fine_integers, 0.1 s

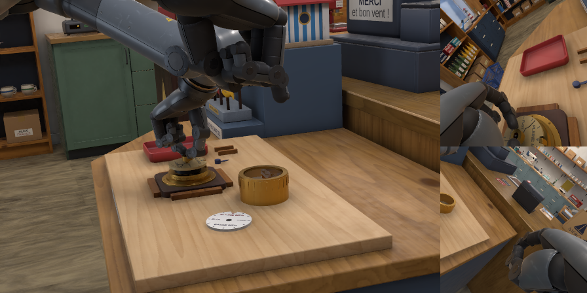R 516 -193 1085, 8 3 -100, 92 37 9, 0, tips 35 77 95, 30 110 120, 6 40 65, -13 38 60. L 544 286 911, -1 1 -100, 57 -82 -1, 4, tips 17 -31 108, 25 -58 109, 6 -45 63, -14 -43 57. Camera 383 -698 1195, 22 94 -26, 97 -24 -7
51631,-19313,108496,17298,25630,1092,0,3532,7698,9461,2953,10993,12029,560,4024,6475,-1304,3790,5981,54430,28589,91060,-29917,-9265,130,426,1678,-3076,10774,2496,-5818,10892,560,-4487,6338,-1357,-4298,5669

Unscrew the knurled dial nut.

51626,-19295,108493,17296,25630,1087,0,3528,7698,9452,2987,10994,12026,560,4026,6466,-1254,3725,6040,54426,28632,91044,-29931,-9267,143,130,1678,-3176,10774,2496,-5718,10892,560,-4386,6338,-1357,-4398,5669
